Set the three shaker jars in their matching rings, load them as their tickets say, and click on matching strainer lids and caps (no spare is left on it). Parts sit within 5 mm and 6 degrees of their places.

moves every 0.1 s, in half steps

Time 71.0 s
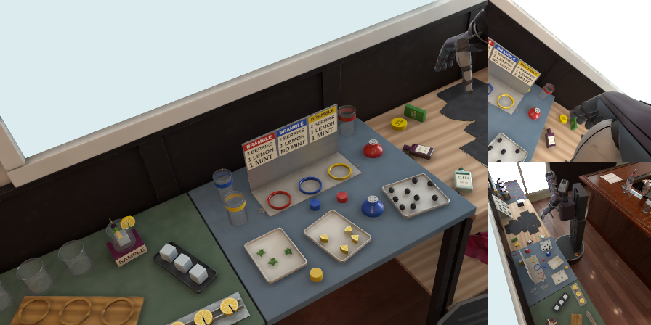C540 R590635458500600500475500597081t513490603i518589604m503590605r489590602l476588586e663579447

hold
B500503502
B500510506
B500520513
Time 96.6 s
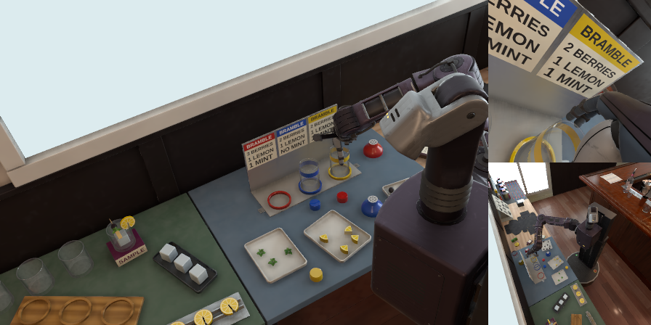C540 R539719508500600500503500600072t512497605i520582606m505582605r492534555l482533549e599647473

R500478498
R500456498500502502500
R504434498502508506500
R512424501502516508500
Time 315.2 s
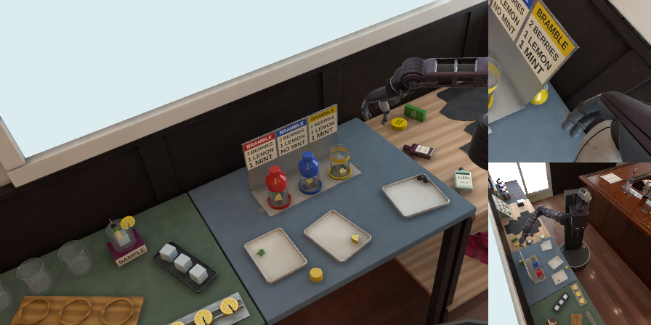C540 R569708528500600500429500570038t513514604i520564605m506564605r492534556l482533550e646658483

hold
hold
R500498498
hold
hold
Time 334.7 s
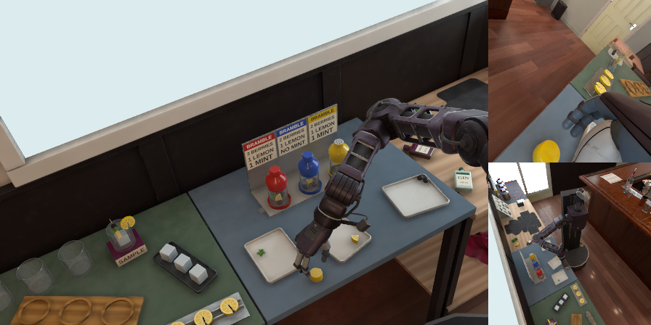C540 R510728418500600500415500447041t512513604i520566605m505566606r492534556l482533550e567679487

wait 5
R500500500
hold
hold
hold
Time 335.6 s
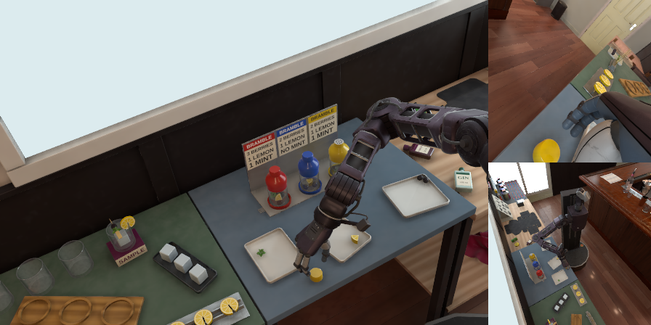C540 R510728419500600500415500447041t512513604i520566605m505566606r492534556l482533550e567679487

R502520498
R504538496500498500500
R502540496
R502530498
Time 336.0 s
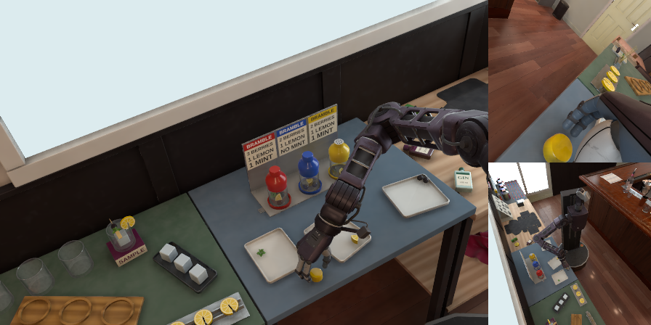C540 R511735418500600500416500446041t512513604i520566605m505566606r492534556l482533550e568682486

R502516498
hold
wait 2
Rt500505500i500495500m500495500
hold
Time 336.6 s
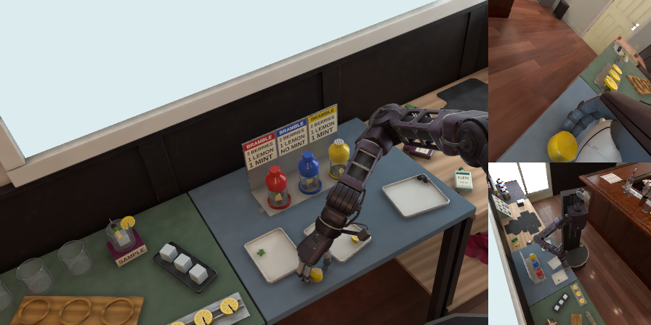C540 R511736418500600500416500446041t512513604i520566605m505566606r492534556l482533550e568683486

Rt500505500i500495500m500495500
Rt500504500i500495500m500494500
Rt500504500i500495500m500494500
Rt500504500i500495500m500494500
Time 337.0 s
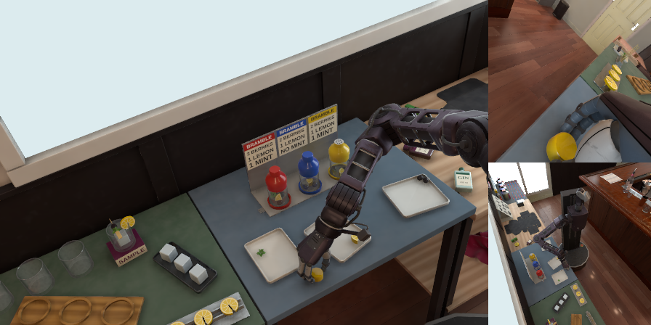C540 R511736418500600500416500446028t512518605i520559605m505559606r492534556l482533550e568683486

Rt500499500i500494500m500500499
Rt501505499i500498500m500498499
Rt501511498i499497499m500495498r500500498l500500499
Rt501515497i499497498m500494498l500500498
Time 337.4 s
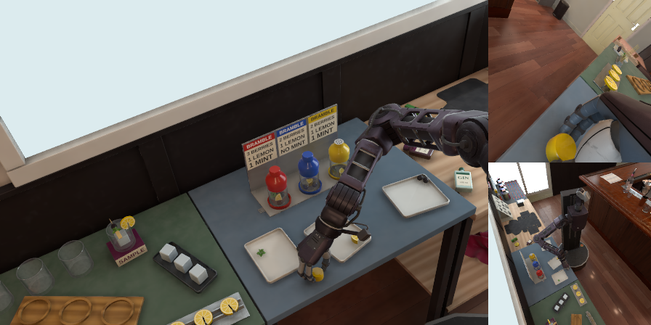C540 R511736418500600500416500446026t512518605i520557606m505557605r492534555l482533550e568683486

Rt501511498r500500497
Ri499495499m500494498l501500498
Rt501511498r500500498l501500498
Ri499494499r500500498
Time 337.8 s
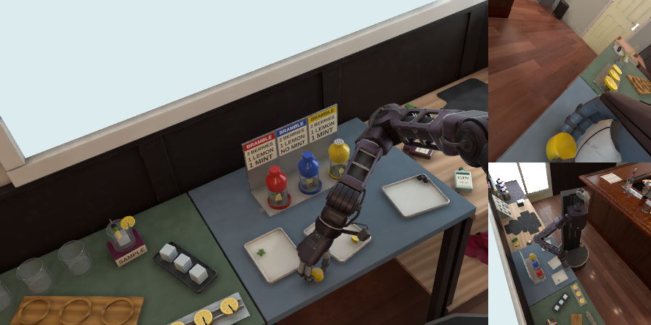C540 R511736418500600500416500446026t513519605i520558605m505557605r492533553l483533547e568683486

hold
R500488498t500512497m500493498r500500498l500500498
R498468498r500500498
R500442508r500500498l500500498
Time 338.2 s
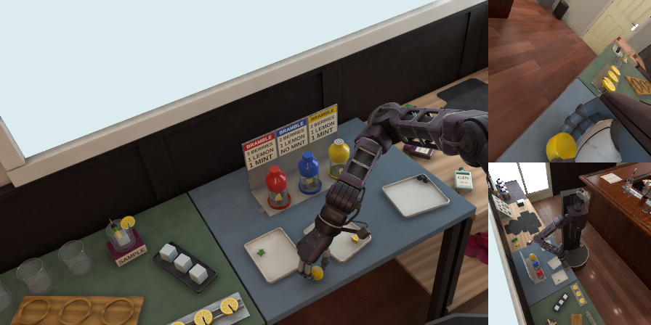C540 R511733418500600500416500446025t513519605i520557605m505557605r492533550l483533545e568682487

R507420522r500501498
R515412543
R520420563500498500500t501513497l500501499
R525434575500496500500t501515496i499493498m500492497r499501499
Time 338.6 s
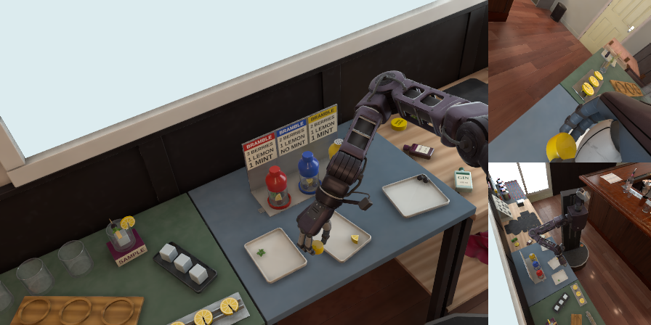C540 R512718425500600500416500446025t512519604i520557605m505557605r492534548l482533544e570658494

R529444582500496500500
R530452590l500501499
R530456598502498500500r500501499
R530464600
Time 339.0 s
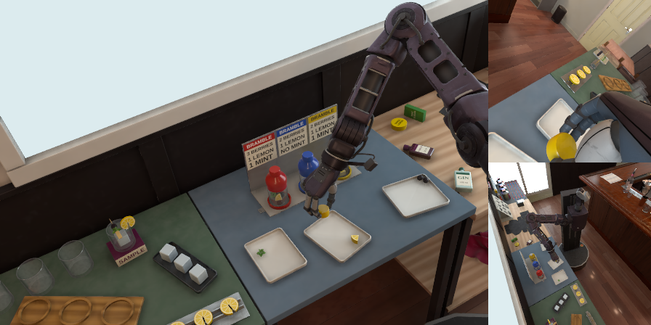C540 R519707443500600500417500445025t512519604i520557605m505557605r491535548l482534543e577617490

R530468600500498500500
R528472600500496500500
R530476598
R532480602500496498500
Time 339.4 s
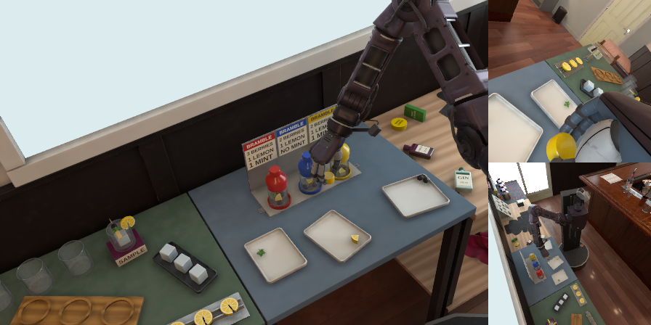C540 R526700467499600500418500443025t512519604i520557605m505557605r492535547l482535543e576599477

R532484602
R532488602
R532492600500498500500
R532496600e493528520
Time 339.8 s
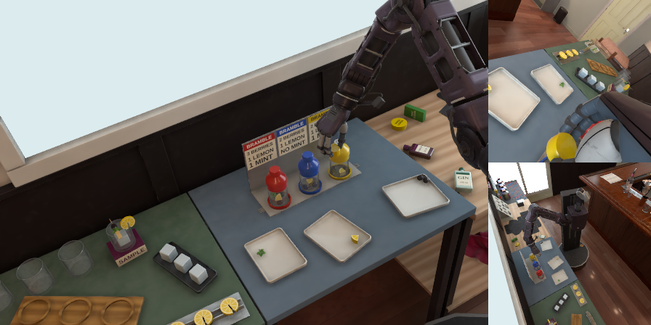C540 R533697489500600499419499442025t512519604i520557605m505557605r492535547l482535543e576599477

R530502596502498500500
R525510579
R515520551
R508522526
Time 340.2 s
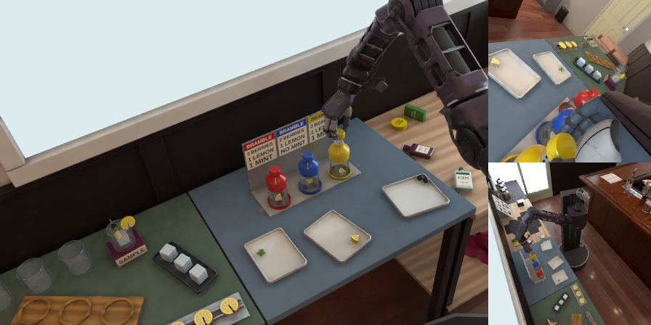C540 R538699505500600500419500441025t512519604i520557605m505557605r492535547l482535543e575606483

hold
R500502500
hold
hold
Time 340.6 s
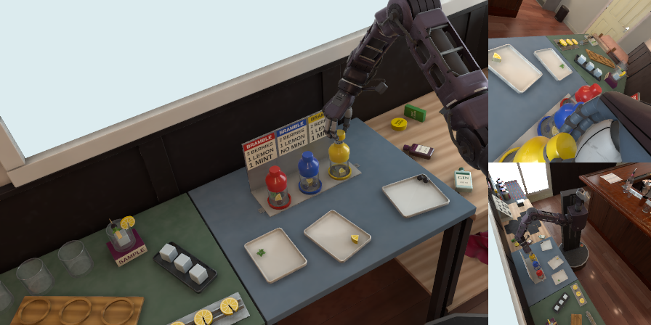C540 R539701507500600500419500441025t512519604i520557605m505557605r492535547l482535543e575608484

R500502498t500514497r500501500
R498506498
R496510498
R498510498
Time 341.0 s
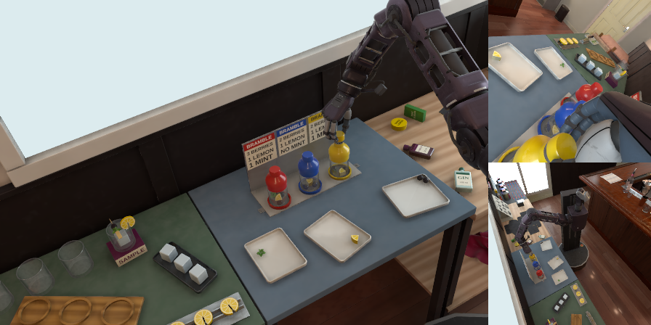C540 R539703508500600500419500441025t512519604i520557605m505557605r492536547l482535543e575609484

R500510498
R500510498
R500512496
R500512496
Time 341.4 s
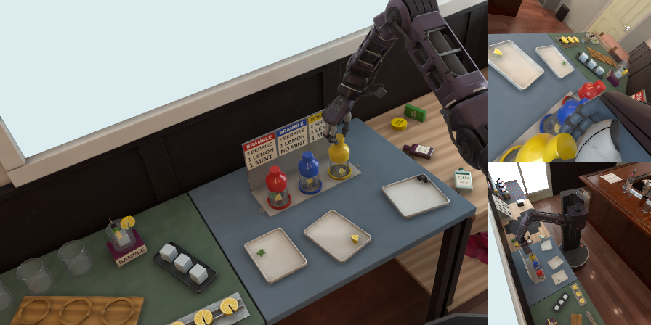C540 R539705507500600500419500441025t512519604i520557605m505557605r492536547l482535543e575611485

R500510498
R500510498
R500510498
R500510498
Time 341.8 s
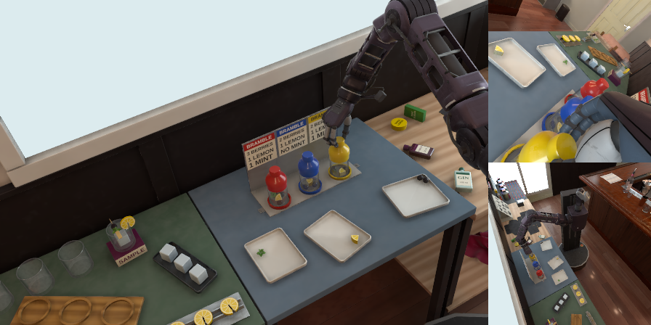C540 R539708507500600500419500441025t512519604i520557605m505557605r492536547l482535543e575612486

R500512498
R500512498
R500514498
R500518500
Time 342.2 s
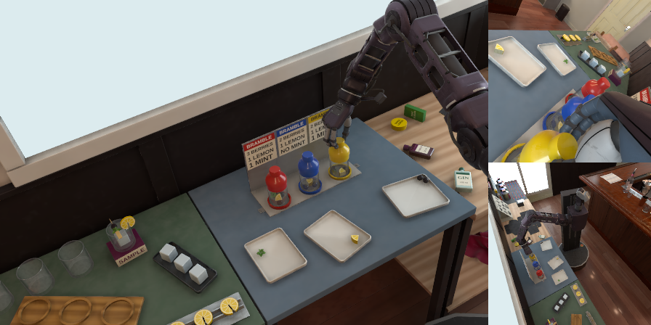C540 R539709507499600500419500441025t512519604i520556605m505556605r492536547l482535543e575613487

R500522500
R500522500
R500520500
hold
hold
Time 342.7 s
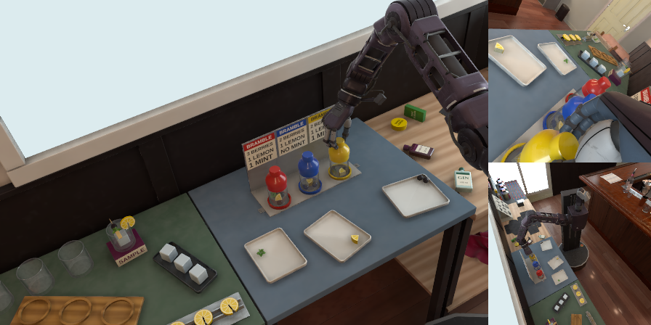C540 R538709507499600500419499441025t512518604i520556605m505556604r492536547l482535543e574614487

R502508500t501510498i500496499m500496499
R502500500t500502500i500499500m500499500
R500500498t500498500i500501500m500501500
Rt500496500i500503500m500503500
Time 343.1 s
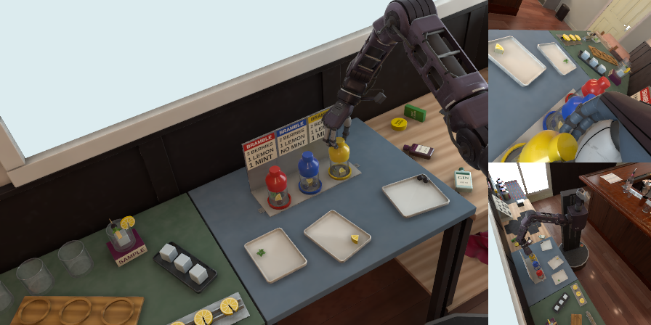C540 R538709507500600500419500441028t512516605i520557605m505557604r492536547l482535543e575614487

Rt500494500i500507500m500507500r500500501l500500501
Rt501494500i500509501m500509501r500498503
Rt501497500r500499503l500499503
Rr500498505l501498504
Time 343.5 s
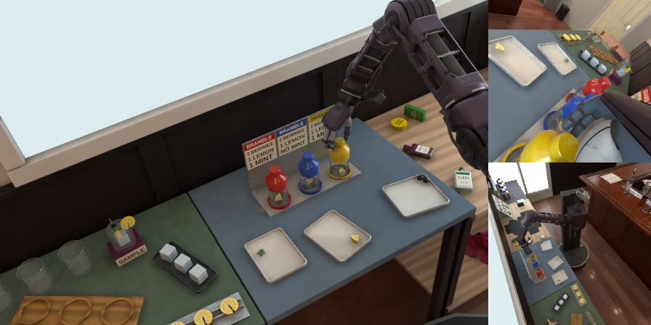C540 R539709507500600500419500441042t512511605i520566606m505566605r492535550l482534545e575614487

Rt500501500i500501500r500499504l501499505
Rt500501500r500500503
Rr500500502l500500502
Rr500500502l500500502
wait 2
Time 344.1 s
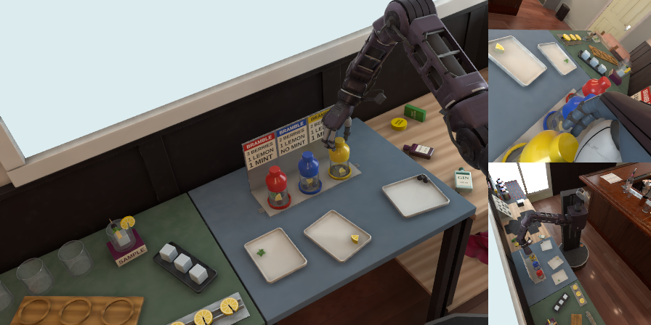C540 R539709507500600500419500441042t512512605i520566605m505566605r492534555l482533550e575613487

R500482498
R502462496
R509444483
R518438467
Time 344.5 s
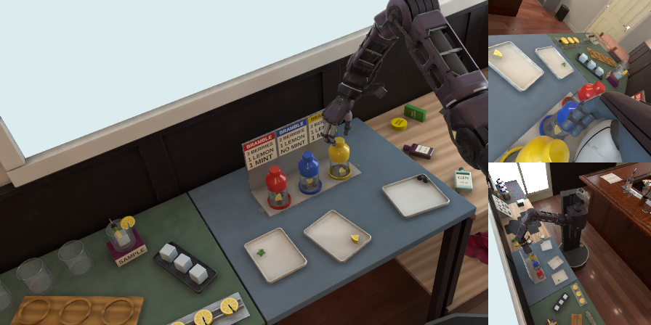C540 R539704507500600500419500441042t512512605i520566605m505566605r492534555l482533550e575608484

R531452442
R539472423
R541486421
R536490432
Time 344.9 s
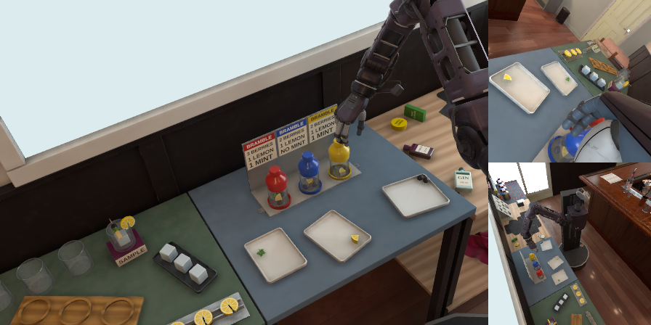C540 R546695493499600501419500441042t512512605i520566605m505566605r492534555l482533550e582597476

R525492450
R516494467
R507498482
Re490500499
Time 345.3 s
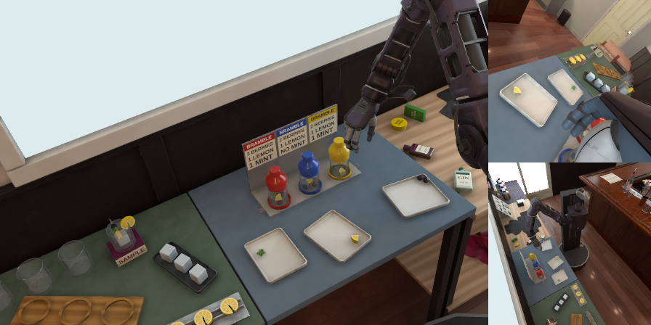C540 R550694485500600501419500441042t512512605i520566605m505566605r492534555l482533550e585593474

hold
hold
hold
hold
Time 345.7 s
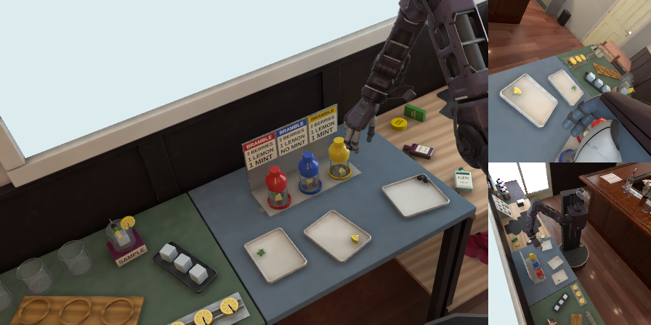C540 R550694485500600500419500441042t512512605i520566605m505566605r492534555l482533550e584593473

hold
hold
hold
hold
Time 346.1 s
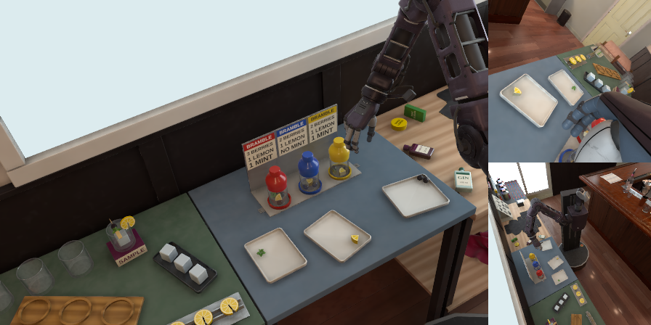C540 R550694485500600500419500441042t512512605i520566605m505566605r492534555l482533550e584593473

hold
hold
hold
hold
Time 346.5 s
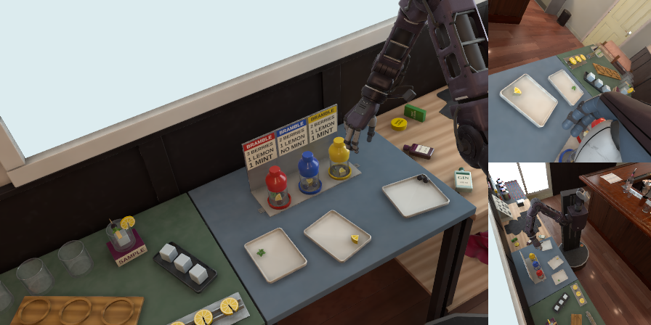C540 R550694485500600500419500441042t512512605i520566605m505566605r492534555l482533550e584593473

done
